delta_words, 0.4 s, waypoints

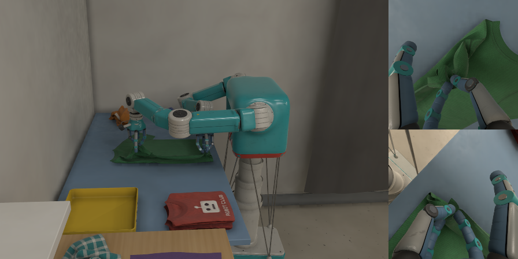R 83 725 1486, 5 85 -53, -100 0 -9, 1, tips 0 -5 121, 75 0 122, 0 9 123, -28 0 123. L -240 690 1467, 1 100 0, -100 1 -9, 0, tips 0 3 123, 75 0 122, 0 -10 124, -76 0 122. Base. Camera 786, 2 38 92, 100 -4 0

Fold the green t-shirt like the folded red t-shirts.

R left 1 down 2 away 9 tipnear 7 tipright 1 close 1t500507496i501500500m500489493r500500500 L left 5 down 22 away 36 tipaway 0t500472477i501500500m500538466r499500500 B500500500
